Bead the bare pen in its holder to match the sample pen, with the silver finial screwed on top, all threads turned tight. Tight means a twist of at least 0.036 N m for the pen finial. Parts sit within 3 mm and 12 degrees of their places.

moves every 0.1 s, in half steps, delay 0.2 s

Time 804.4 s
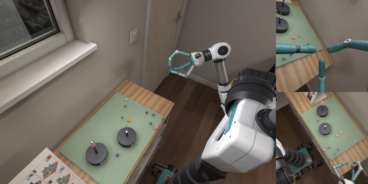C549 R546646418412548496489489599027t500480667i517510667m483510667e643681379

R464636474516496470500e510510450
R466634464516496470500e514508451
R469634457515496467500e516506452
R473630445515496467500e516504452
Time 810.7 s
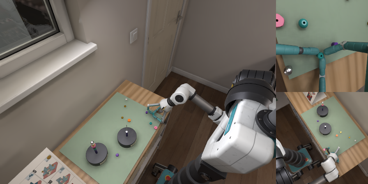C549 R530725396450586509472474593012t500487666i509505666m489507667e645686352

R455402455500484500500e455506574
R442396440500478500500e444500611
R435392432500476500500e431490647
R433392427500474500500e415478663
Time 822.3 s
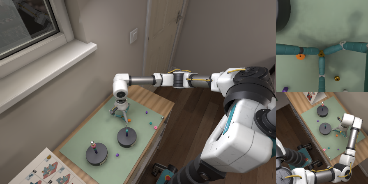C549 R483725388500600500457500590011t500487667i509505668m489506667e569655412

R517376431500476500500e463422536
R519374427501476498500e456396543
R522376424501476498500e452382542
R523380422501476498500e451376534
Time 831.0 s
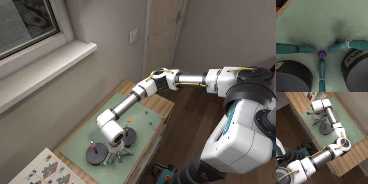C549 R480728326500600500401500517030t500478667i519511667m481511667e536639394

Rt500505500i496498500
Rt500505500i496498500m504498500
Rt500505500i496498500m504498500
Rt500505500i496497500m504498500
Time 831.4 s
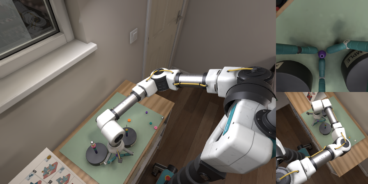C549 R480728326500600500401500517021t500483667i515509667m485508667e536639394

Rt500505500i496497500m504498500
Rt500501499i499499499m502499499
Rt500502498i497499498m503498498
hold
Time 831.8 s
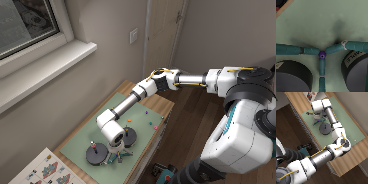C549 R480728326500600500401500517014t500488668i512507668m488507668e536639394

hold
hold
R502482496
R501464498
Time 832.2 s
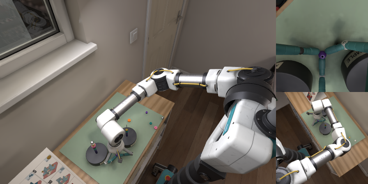C549 R480728327500600500401500517014t500488667i512507667m488507667e536639394

R500434500
R503412504500504500500
R507390512500516500500e499458530
R513378524500530500500
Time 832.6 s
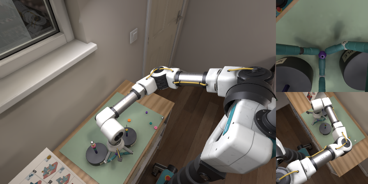C549 R480722327500600499401500517014t500488667i512507667m488507667e536637395

R518372533501542498500
R522370539501546498500
R525372545501548498500
R529378551501548498500
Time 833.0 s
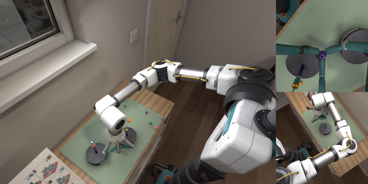C549 R482704331500600499405500532014t500488667i512507667m488507667e536630401

R534396560501546498500
R537418568501542498500
R538450571501536498500
R535472567502530501500e553496551
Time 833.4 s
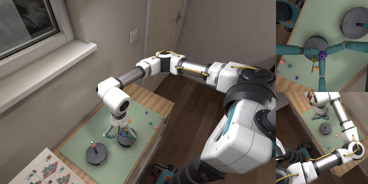C549 R486686339500600499417500555014t500488667i512507667m488507667e539621409

R528492553500524500500
R522500539500518500500
R512502521501510498500
hold
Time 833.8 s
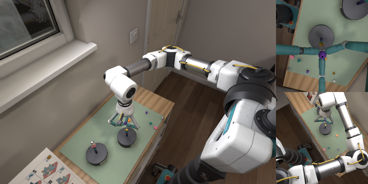C549 R492681350500600499427500568014t500488667i512507667m488507667e547619417

hold
hold
hold
R500500496
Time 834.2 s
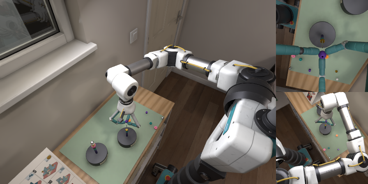C549 R493681352500600500429500570014t500488667i512507667m488507667e550620419

R499504493
R498508490t500501500m503498497
R500510491
R501512494
R500512496
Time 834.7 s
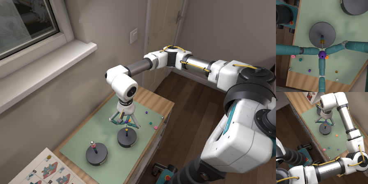C549 R492682351500600500429500570014t500487667i512507667m488507667e549620418

R500514496
R500514496
R502514496
R502512496t500502499m503499500
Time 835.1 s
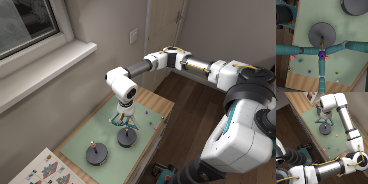C549 R492684351500600500429500570014t500487668i512507667m488507666e549621418

R502512496
R501512498
R501512498
R501508498
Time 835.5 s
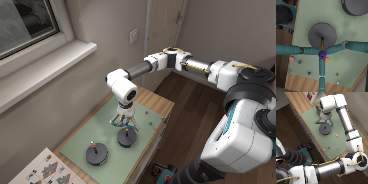C549 R492687351500600500429500570014t500487668i512507667m488507667e550622418

hold
hold
hold
R500508496
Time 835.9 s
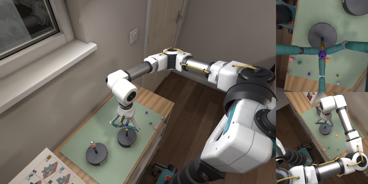C549 R492688351500600500429500570014t500487668i512507667m488507667e550623418

R500520496
R500534496
R502542496
R502542496
R501538498
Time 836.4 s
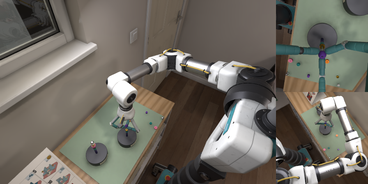C549 R492692351500600500429500570014t500487667i512507667m488507667e550624418

R499528497
R499522497t500501499i498499499m502499499
Ri499500500m501499500
Rt500499500i501500500m499500500
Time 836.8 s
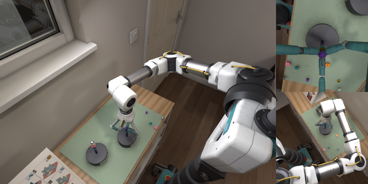C549 R492698351500600500429500570014t500487667i512507667m488507667e551627417

Rt500498500i501501500m499501500
Ri502501500m498501500
Rt500497500i502501500m498501500
Rt500496500i503502500m497502500
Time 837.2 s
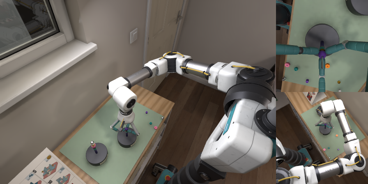C549 R492699351500600500429500570017t500486667i513508667m487508668e551628417

Ri502501500
Rt500498500
hold
hold
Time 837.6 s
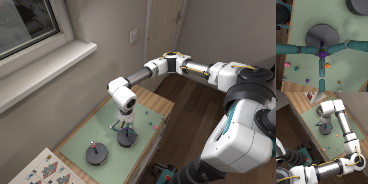C549 R492699351500600500429500570024t500481667i516509668m484510668e551628417

hold
R501482498t500495500i505503500m496502500
R501464498
R502436496
R502418496
R504410497
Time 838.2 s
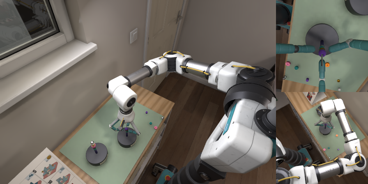C549 R492696351500600500429500570034t500476667i520512668m480511668e551627417

R511414501
R525434507500500504500
R543456516498500510500
R567488527496500518500
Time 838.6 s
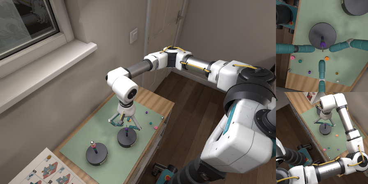C549 R493683351500600500429500570035t500476667i521512668m480512668e550621419

R588514534493500523500
R602542541491500529500
R610564543490500531500
R611580541491500533500
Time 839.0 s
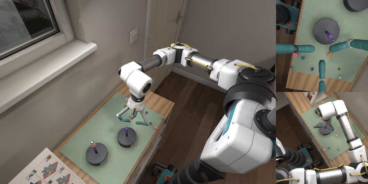C549 R502681356490599498429495570035t500476667i521512668m480512668e560620426

R608590539491500533500
R605594536490500535500
R600596536490500535500
R595592533491500533500
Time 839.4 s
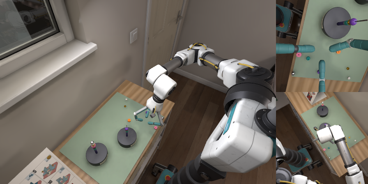C549 R518694362472596492431485571035t500476667i521512668m480512668e589625436

R586586529493500530500
R569576523493500523500
R548568516496498518500
R527556508
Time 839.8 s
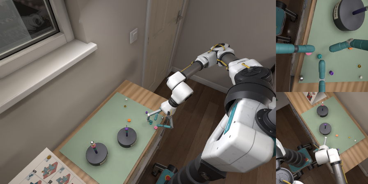C549 R532708368455589488435477572035t500476667i521512668m480512668e623625437

R511544501
R504526497
hold
hold
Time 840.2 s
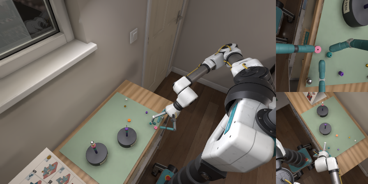C549 R536717369450586486436474572035t500476667i521512668m480512668e634624435

hold
hold
R493510497
R486522498498502499500
R480534495
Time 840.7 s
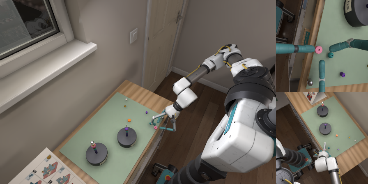C549 R536718369450586486436474572035t500476667i521512668m480512668e634625435

R478538494
R482532492
R486524493
hold
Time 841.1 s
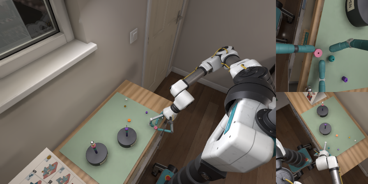C549 R533723369450586486436475573035t500476667i521512668m480512668e631628434

hold
hold
R499500497t500503500i498498500m502499500
Rt500505500i496497500m504498500
Rt500505500i496497500
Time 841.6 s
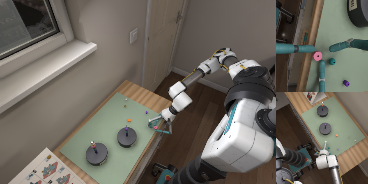C549 R532726369450586486436475573034t500476667i521512668m480512667e629631434

Rt500505500i495498500m504497500
Rt500502499i498499499m502499499
Rt500502499i497499499m503498499
Rt500503499i497498499m503498499
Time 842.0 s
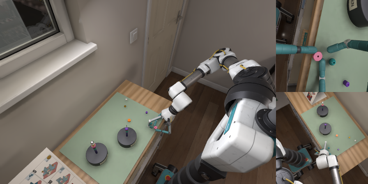C549 R531726369450586486436475573024t500482668i516509668m484509667e629631434

hold
hold
Rm503497498
hold
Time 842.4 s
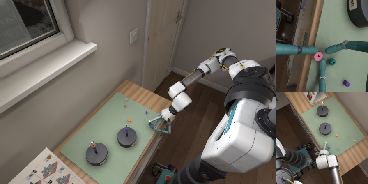C549 R531726369450586486436475573019t500484667i512507667m485510668e629631434

hold
R499480497
R497460496
R485432491
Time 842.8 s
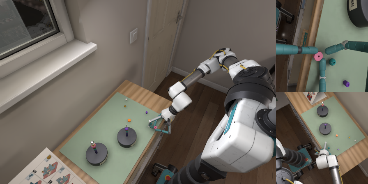C549 R531726369450586486436475573019t500484667i512507666m485510667e629631434

R469412486
R449394476
R434384471
R425380467
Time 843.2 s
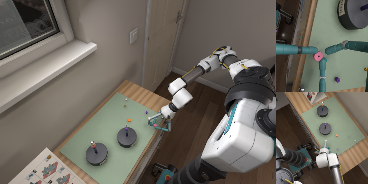C549 R529716368450586486436475573019t500484667i512507666m485510667e628628435

R421378465e402486512
R417378466e393480512
R413382464
R408398461
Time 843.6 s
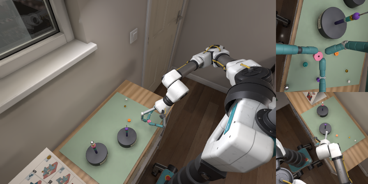C549 R517697363450586486436475573019t500484667i512507666m485510667e616628437

R406418460
R410448462
R419472466
R436490472
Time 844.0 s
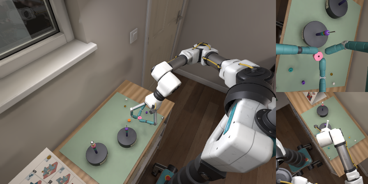C549 R502682358451586486436475573019t500484667i512507666m485510667e596625437

R455500479
R474502485
hold
Rm502496498
